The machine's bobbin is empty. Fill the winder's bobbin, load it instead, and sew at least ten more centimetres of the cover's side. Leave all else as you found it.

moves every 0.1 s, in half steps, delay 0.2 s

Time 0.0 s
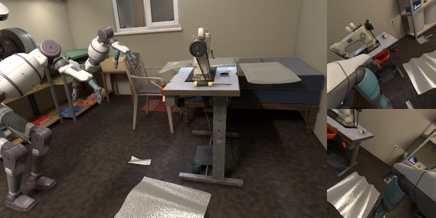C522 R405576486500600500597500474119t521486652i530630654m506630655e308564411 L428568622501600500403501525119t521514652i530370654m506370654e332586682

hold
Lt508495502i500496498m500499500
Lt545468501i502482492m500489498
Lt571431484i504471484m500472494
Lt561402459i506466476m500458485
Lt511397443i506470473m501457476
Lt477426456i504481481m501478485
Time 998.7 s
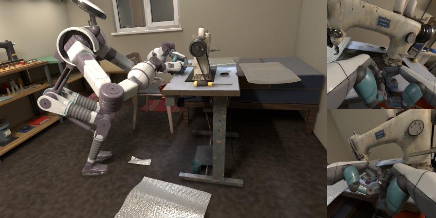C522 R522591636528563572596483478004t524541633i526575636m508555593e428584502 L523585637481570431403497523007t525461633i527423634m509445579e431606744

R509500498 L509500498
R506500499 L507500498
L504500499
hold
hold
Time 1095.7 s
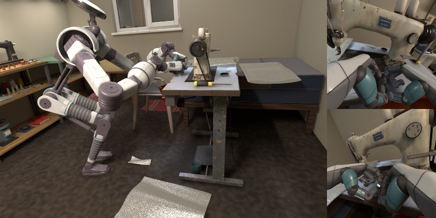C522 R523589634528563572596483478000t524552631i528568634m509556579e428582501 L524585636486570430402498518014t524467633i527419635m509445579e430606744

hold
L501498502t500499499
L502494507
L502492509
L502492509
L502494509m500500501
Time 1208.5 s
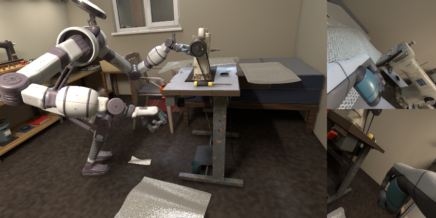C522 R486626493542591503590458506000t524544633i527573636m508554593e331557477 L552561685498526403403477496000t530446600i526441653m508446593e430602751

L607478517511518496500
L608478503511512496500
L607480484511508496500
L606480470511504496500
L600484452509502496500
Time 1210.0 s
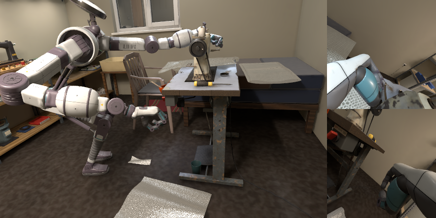C522 R486626493542591503590458506000t524544633i527573636m508554593e331557477 L600552675482537409402482511000t530446600i526441653m508446593e472546719

hold
L500500500
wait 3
L498502489
L495506476500498500500
L492510463
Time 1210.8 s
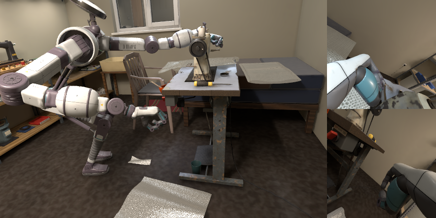C522 R486626493542591503590458506000t524544633i527573636m508554593e331557477 L600552675482538409402482511000t530446600i526441653m508446593e471546719

L493516461500496500500
L496522472499494498500
L501534486500492500500
L502538499500490500500i500499501
L500544500500490500500i499498501
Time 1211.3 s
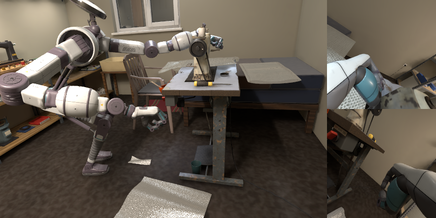C522 R486626493542591503590458506000t524544633i527573636m508554593e331557477 L599555667486538408402482508000t530446600i526442653m508446593e469558720

L496548501500492500500i499497501
L491544502500492502500i499497501
L488538505t500499500i499496501
L484538506500498500500e481536518
L485532505i499495501
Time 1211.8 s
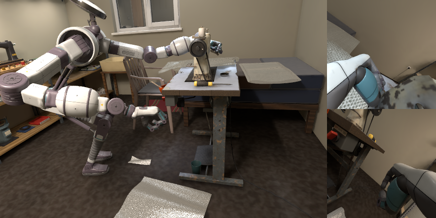C522 R486626493542591503590458506000t524544633i527573636m508554593e331557477 L598564668492538408402482501000t530446600i526443653m508446593e464569722

L487526503500502498500t500498499i499496501
L491512502i499498501
Li500499500
Li500501500
Li500502500
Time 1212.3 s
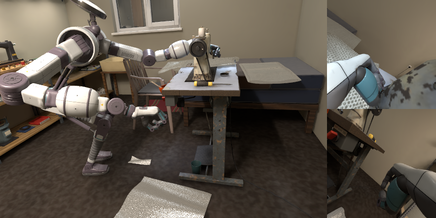C522 R486626493542591503590458506000t524544633i527573636m508554593e331557477 L595570669491537408402482502000t530444599i526439654m508446593e462573724

hold
L508500510500498500500t499501501
L522500528500494500500
L525496551500494500500t500501500
L516496570
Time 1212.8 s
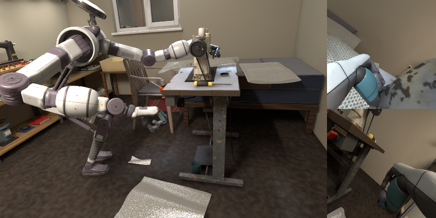C522 R486626493542591503590458506000t524544633i527573636m508554593e331557477 L596570670492537408402482502000t529445599i526439654m508446593e463572724

L485492570
L442488552
L410484532
L395476524496500501500e424586576
L392472521494498499500t500499500
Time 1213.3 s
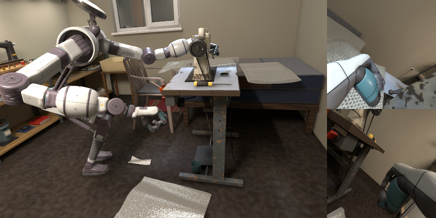C522 R486626493542591503590458506000t524544633i527573636m508554593e331556477 L589568685495538408402482499000t530446600i526440654m508446593e456578735

L391470519490494498500
L391470509489490495500
L390478494485486494500
L391494476483484494500
L394514460485486494500
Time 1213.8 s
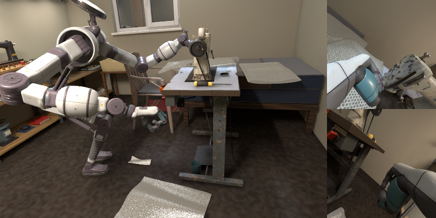C522 R486626493542591503590458506000t524544633i527573636m508554593e331556477 L565561689502533406401485493000t530446600i526440654m508446593e434598751

L401528452489488495500
L406538447492492498500
L405542449494494501500
L406546453496496501500
L406546455498496501500
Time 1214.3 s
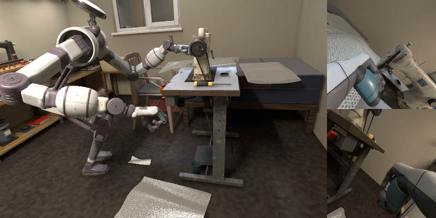C522 R486626493542591503590458506000t524544633i527573636m508554593e331556477 L540566679515524404402487482000t530446600i526440654m508446593e411617752

L405546457497496503500
L403544460499496504500
L402546462501496504500
L401544466501496504500
L401544468501496504500
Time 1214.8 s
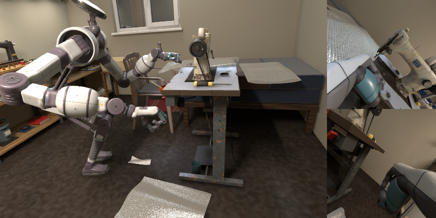C522 R486626493542591503590458506000t524544633i527573636m508554593e331556477 L516577668520523405404485477000t530446600i526440654m508446593e388628750

L408538474501496504500
L425530480501496502500
L447520487501498502500
L475510494
hold
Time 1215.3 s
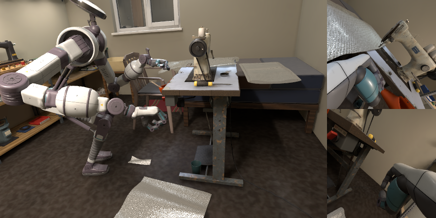C522 R486626493542591503590458506000t524544633i527573636m508554593e331557477 L494587662524524406406483472000t530446600i526440654m508446593e367635746

hold
hold
hold
hold
hold
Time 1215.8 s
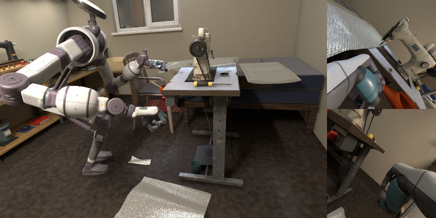C522 R486626493542591503590458506000t524544633i527573636m508554593e331557477 L492587661523525406406482472000t530446600i526440654m508446593e367635746

hold
Lt500499502i500497501
Lt499501517i498482504
Lt496519544i496463505
Lt492553549i496443499
Lt493564530i498455497
Lt497542508i500472495
Lt500519498i500483495
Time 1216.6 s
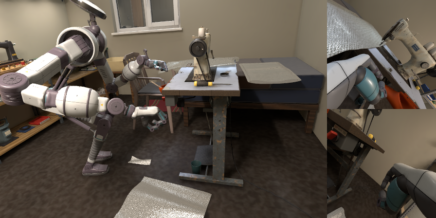C522 R486626493542591503590458506000t524544633i527573636m508554593e331557477 L492587661523525406406482472040t523480652i522393658m508446593e367635746

Lt500508498
hold
L500502502
R500504500 L500506500i500494498
R500514500e500516502 L500516500e499516494
